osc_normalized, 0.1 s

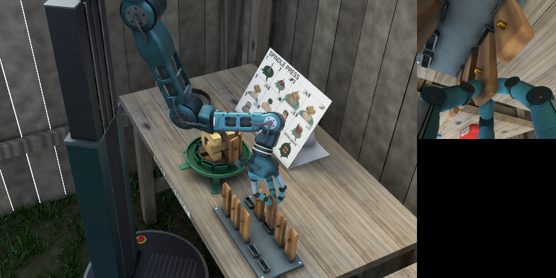R 489 -114 152, 36 -17 -92, 77 62 18, 16, tips 0 -15 153, 15 9 154, -15 9 154. Base. Camera 506 -1269 1302, -15 76 -63, 98 19 1

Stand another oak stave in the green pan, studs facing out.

[-0.012, 0.057, 0.021, 0.056, -0.139, -0.148, 0.98, 0.000, 0.000, 0.000, 0.000, 0.000, 0.000, 0.000, 0.000, 0.000, 0.000, 0.000, 0.000]
